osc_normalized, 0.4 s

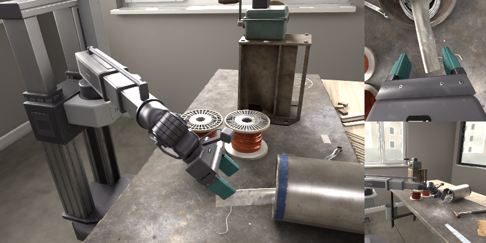R 668 -371 72, 73 7 -69, 10 -100 0, 72. Camera 790 -914 539, -34 81 -48, 93 35 -7

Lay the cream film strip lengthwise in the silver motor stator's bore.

[-0.364, -0.023, 0.100, 0.016, -0.167, 0.000, -0.54]
